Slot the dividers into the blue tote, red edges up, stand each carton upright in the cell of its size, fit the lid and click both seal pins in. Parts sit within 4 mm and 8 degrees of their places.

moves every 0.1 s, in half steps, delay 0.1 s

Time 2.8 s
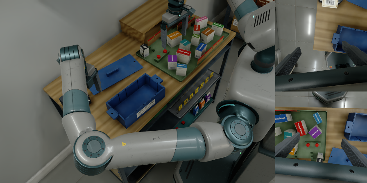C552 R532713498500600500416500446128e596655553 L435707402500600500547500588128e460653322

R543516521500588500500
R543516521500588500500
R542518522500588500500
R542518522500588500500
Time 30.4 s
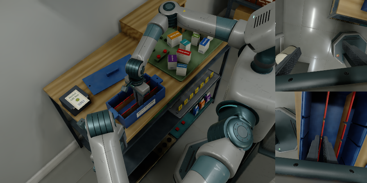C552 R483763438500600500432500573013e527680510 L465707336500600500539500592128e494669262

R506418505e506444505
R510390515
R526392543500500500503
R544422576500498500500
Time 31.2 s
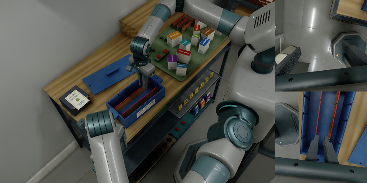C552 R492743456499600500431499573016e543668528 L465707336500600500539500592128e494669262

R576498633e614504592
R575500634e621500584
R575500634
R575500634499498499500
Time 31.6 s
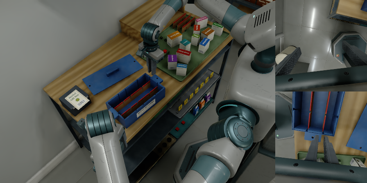C552 R503743478499600500431499572016e563668543 L465707336500600500539500592128e494670262

R576498633
R576498633
R576498633501498499500e633510547
R575498634e627506536
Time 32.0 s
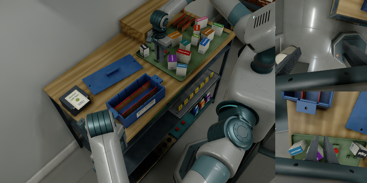C552 R515743499500600499430500571016e585670553 L466707336500600500539500592128e494670262

R575498634e630508530
R575500634e628510523
R574500632500498500500
R574500632
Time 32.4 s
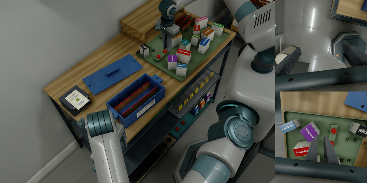C552 R526743521500600500429500571016e606672557 L466707336500600500539500592128e494669262

R574500632
R576498633503498500500
R576498633
R576498633
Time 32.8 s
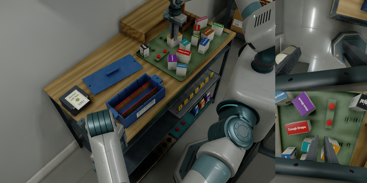C552 R538743543500600500429500570016e624674558 L466707336500600500539500592128e494669262

R573498633501498499500e573506491
R573498633e566504490
R573498633e555502491
R574498632501498501500
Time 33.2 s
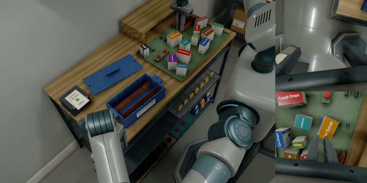C552 R549743564500600500428500569016e635676557 L466707336500600500539500592128e494670262

R574502632
R574508632
R565522615501498499500
R547538585
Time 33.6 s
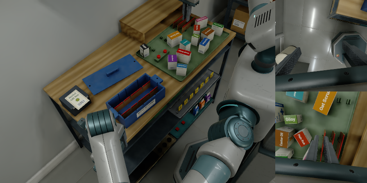C552 R561744586499600499427500569016e641677555 L466707336500600500539500592128e494669262

R530542550
R515530522
hold
hold
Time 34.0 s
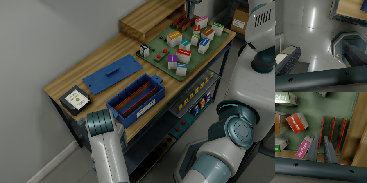C552 R566750594500600500427500568016e641678555 L466707336500600500539500592128e494669262

hold
hold
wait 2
R498498496
hold
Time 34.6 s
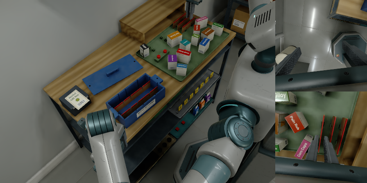C552 R566750594500600500427500568016e641678555 L466707336500600500539500592128e494669262

hold
hold
hold
R501518499
R503536500
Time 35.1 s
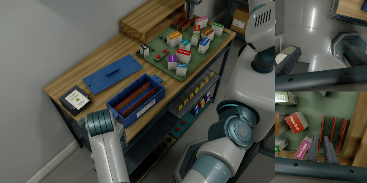C552 R565751594500600500427500568016e641679555 L466707336500600500539500592128e494669262

R503552500
R503554500
R501550499
R501542499
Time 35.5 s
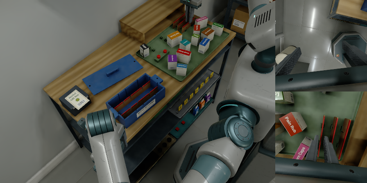C552 R566759594500600500427500568016e640680556 L466707336500600500539500592128e494669262

R501528499
hold
hold
hold
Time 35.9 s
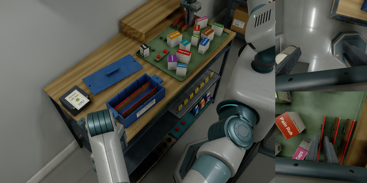C552 R566763594500600500427500568016e640681556 L466707336500600500539500592128e494669262

R501498499501500501484
hold
hold
hold
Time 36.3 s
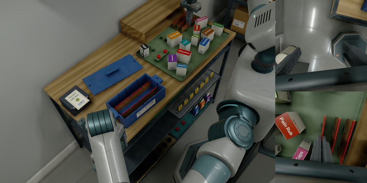C552 R566763594500600501427500568002e641681556 L466707336500600500539500592128e494669262

R501494499
R501474499
R501448499
R501412499e501478499
R498384496e499472499
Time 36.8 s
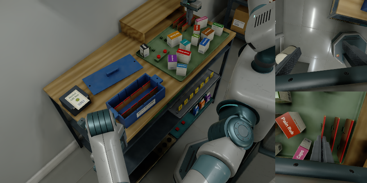C552 R566759594500600501427499568002e641680555 L466707336500600500539500592128e494669262

R491368483500496500500e493470502
R482372467499492499500e487472502
R462400435499484499500e480476504
R445438406499476499500
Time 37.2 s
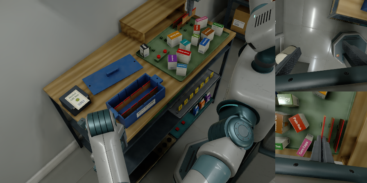C552 R564739592499600501425499566002e641675555 L466707336500600500539500592128e494669262

R432470382500470500500
R426488374500466500500
R426496371497466500500
R424498370497466500500e440488509
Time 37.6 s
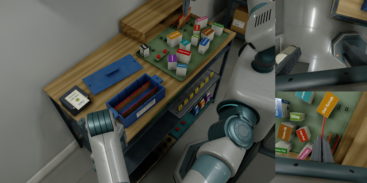C552 R553734574500600501415499553002e635674557 L466707336500600500539500592128e494669262

R424498370497466500500e430484508
R423498371499466501500e422482507
R423498371499466501500e411482505
R424498370499466501500
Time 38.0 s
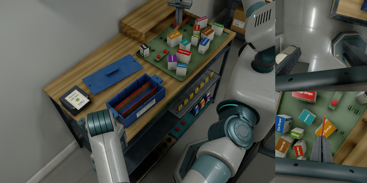C552 R540734553500600501407500536002e624671558 L466707336500600500539500592128e494669262

R424500370497466500500
R424498370499466501500
R423498371499466501500e382482489
R424498373500466500500
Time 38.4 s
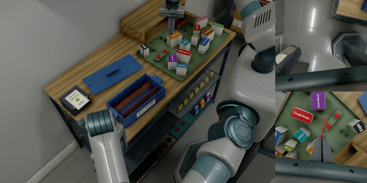C552 R528734532500600500402500518002e607669557 L466707336500600500539500592128e494669262

R424498373500466500500
R426498371499466501500
R424498370499466501500e370490464
R426498371499466501500e371486457
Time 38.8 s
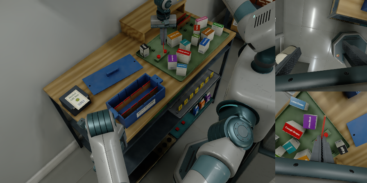C552 R515734512500600501400500499002e587666553 L465707336500600500539500592128e494669262

R426500371497466500500e366488447
R424500373499466501500e372488441
R424500373499466501500
R424498373499466501500
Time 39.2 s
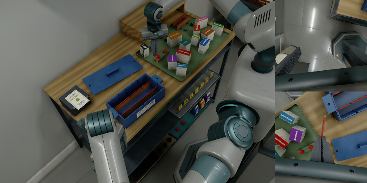C552 R503734491500600500402500480002e566664544 L465707336500600500539500592128e494669262

R424498373499466501500
R424498373499466501500
R424498373499466501500
R426498374499466501500e393500401
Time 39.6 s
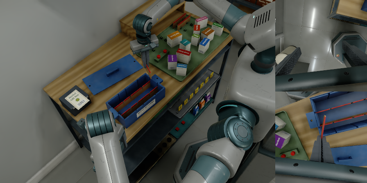C552 R490734470500600500408500462002e546664530 L465707336500600500539500592128e494669262

R427498373499466501500e400500396
R427498373499466501500e405502390
R426500371500466503500e411504385
R427502375500468503500
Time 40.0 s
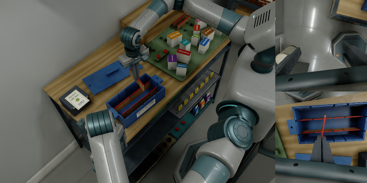C552 R478734450501600500417500445002e530664513 L465707336500600500539500592128e494669262

R439514398500474503500
R456526424499480501500
R474526457499488501500
R489520482
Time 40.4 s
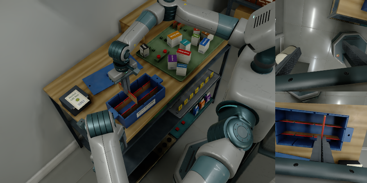C552 R468736433501600500425500433002e522667499 L465707336500600500539500592128e494669262

hold
hold
R503500500
hold
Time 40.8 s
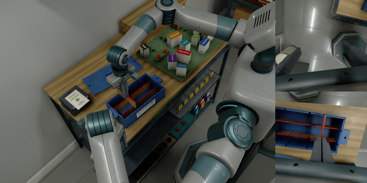C552 R467739432500600500427500432002e521667498 L465707336500600500539500592128e494669262

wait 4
R506498503
hold
hold
hold
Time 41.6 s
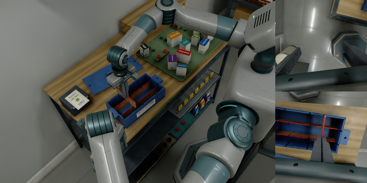C552 R468739432500600500426500432002e521668499 L465707336500600500539500592128e494669262

hold
R501510501
R501520501
R501526501
R501524501
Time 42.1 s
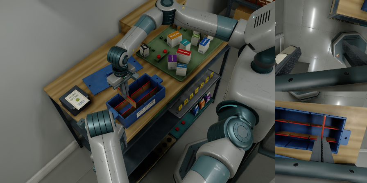C552 R468741432500600500427500432002e521669499 L465707336500600500539500592128e494669262

R503520503
R504520501
R504532501
R503548500
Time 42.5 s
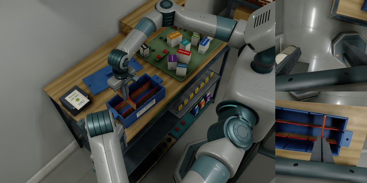C552 R467744432500600500427500432002e521671499 L465707336500600500539500592128e494669262

R503564500
R501572501
R503576500
R503572500
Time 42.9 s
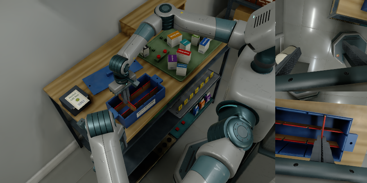C552 R467755432500600500427500432002e520678499 L465707336500600500539500592128e494669262

R504554501
hold
hold
hold
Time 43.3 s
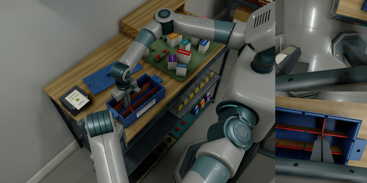C552 R468763432500600500427500432002e520683498 L465707336500600500539500592128e494669262

hold
R501498501500500500511
hold
hold
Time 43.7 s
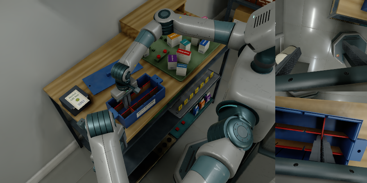C552 R467763432500600500427500432013e520683498 L465707336500600500539500592128e494669262

hold
R503482500
R503456500
R504422504
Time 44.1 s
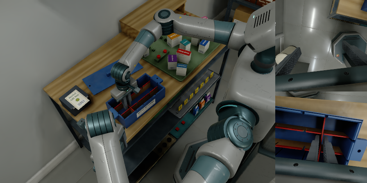C552 R467762432500600500427500432013e520681498 L465707336500600500539500592128e494669262

R509392511500502500500
R523394535500508500503
R541418568500516500500
R558454600501524499500
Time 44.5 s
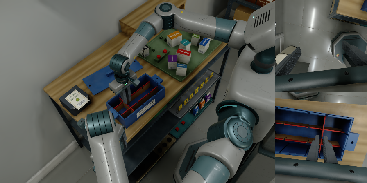C552 R469747435500600500425500434016e523672504 L465707336500600500539500592128e494669262

R567478619500530500500e570476601
R571490626500532500500e579484603
R573496627500532500500
R574498626501532499500
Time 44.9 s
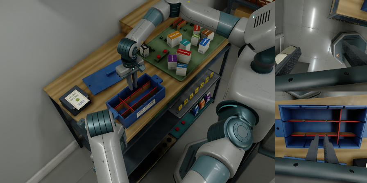C552 R479743454499600500415499447016e536669521 L465707336500600500539500592128e494669262

R574500629501534499500
R574500629500534497500
R574498629499532499500
R573498627500532500500
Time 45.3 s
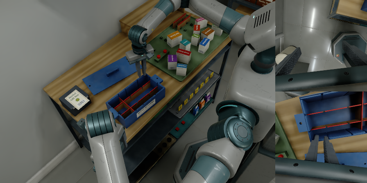C552 R490743474500600500407500463016e553669536 L465707336500600500539500592128e494669262

R573498627501532499500e610500569
R573498627501532499500e610500561
R573498627501532499500e613500555
R573500627500532500500e617508551
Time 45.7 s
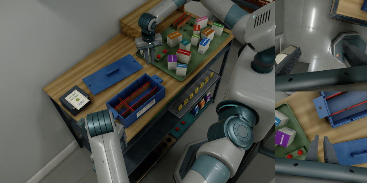C552 R501743495500600500402500480016e571670548 L465707336500600500539500592128e494669262

R573500627500532500500e619506545
R573498627500532500500
R573498627501534499500
R573498627501534499500
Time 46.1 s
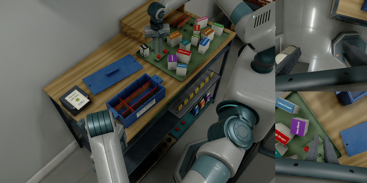C552 R512743516500600499400500498016e591671555 L466707336500600500539500592128e494670262

R574498626501534499500
R573498627500532500500
R573498627500532500500e599506510
R573500627501532499500e592504506
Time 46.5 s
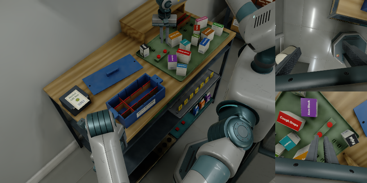C552 R524743536500600499401500517016e608673558 L466707336500600500539500592128e494670262

R573500627503532500500
R574500626503532500500
R574500626501532499500
R571498626500532500500
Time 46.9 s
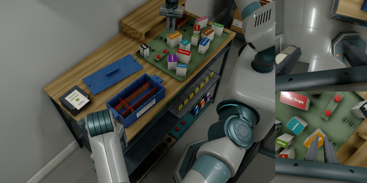C552 R535743557500600500406500534016e622674558 L466707336500600500539500592128e494669262

R571498626500532500500
R571498626503534500500
R574498626503534500500
R573502625503532500500e525500496
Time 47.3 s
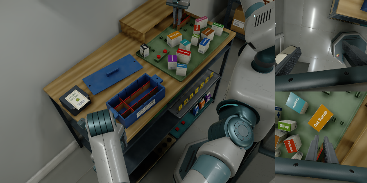C552 R546743577500600499414500551016e630676557 L466707336500600500539500592128e494669262

R573508625501532499500
R561520608501528499500
R546538580503520500500
R527542547503512500500
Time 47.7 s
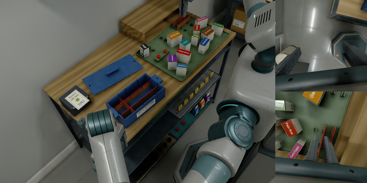C552 R557745597500600499424501565016e632676557 L466707336500600500539500592128e494669262

R514530521
hold
hold
hold
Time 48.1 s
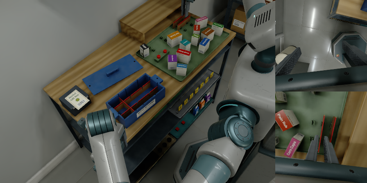C552 R559750601500600500426500568016e632678557 L466707336500600500539500592128e494669262

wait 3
R500498497
R498498496
hold
hold
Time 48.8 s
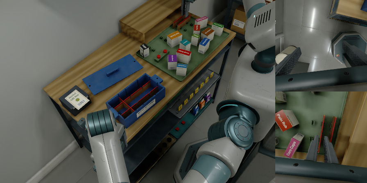C552 R559750601500600500426500568016e632678557 L466707336500600500539500592128e494669262

hold
hold
R503516500
R503536500499502501500
R503550500
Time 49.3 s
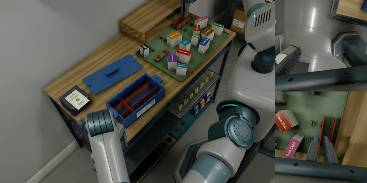C552 R559753601500600500426500568016e632678557 L466707336500600500539500592128e494669262

R503554500
R501550499500500500500
R501544499
R501528499
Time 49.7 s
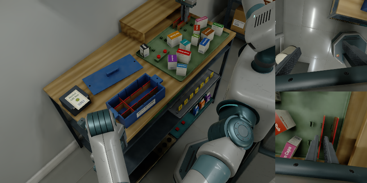C552 R559761601500600499427500568016e631681557 L466707336500600500539500592128e494669262

hold
hold
hold
R501498499500500500484
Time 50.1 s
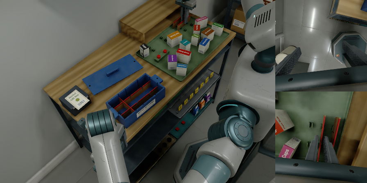C552 R559763601500600500427500568016e631681557 L466707336500600500539500592128e494669262

hold
hold
hold
R501494499
R501474499
